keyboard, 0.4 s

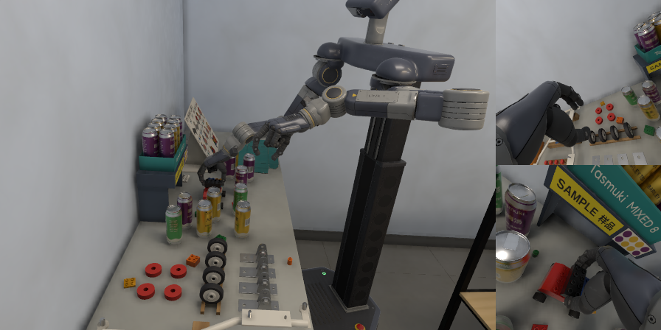R -99 647 1229, 2 100 -1, -100 2 6, 57, tips 15 11 124, 24 83 126, 7 83 125, -11 42 56, -22 41 51. L 75 374 905, -36 93 -10, 90 37 25, 41, tips 15 -19 124, 24 -75 126, 7 -75 126, -10 -40 66, -21 -39 60. Base. Camera 1568, 3 42 91, 100 -6 0

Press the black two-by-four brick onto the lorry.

R> f5 x15 thumb 1 1 0
